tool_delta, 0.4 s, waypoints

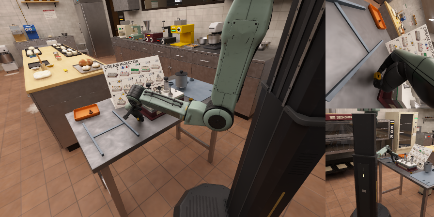R -169 510 726, 26 93 27, -70 0 71, 11, tips 19 34 148, 21 76 150, 8 53 81, -13 49 73. Base. Camera 535, -3 53 85, 100 6 0

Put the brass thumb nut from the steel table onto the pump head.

R484500461500500500489t501508498i501492498m500501496r500502496 B500500500
